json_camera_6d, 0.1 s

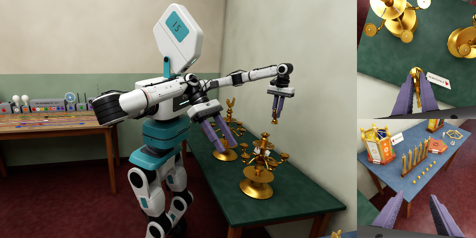R 163 90 689, 48 85 -23, -72 23 -66, 59. L 558 -22 1170, -2 94 35, -66 -27 70, 13. Base. Camera 741, 2 -94 -34
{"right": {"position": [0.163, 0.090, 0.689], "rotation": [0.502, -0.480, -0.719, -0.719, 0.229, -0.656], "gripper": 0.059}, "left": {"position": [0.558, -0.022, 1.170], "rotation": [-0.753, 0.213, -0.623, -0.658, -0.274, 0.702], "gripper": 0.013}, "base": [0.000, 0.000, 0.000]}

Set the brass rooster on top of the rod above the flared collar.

{"right": {"position": [0.164, 0.089, 0.689], "rotation": [0.503, -0.481, -0.718, -0.720, 0.227, -0.656], "gripper": 0.059}, "left": {"position": [0.558, -0.023, 1.171], "rotation": [-0.753, 0.212, -0.623, -0.658, -0.270, 0.703], "gripper": 0.000}, "base": [0.005, 0.000, -0.027]}
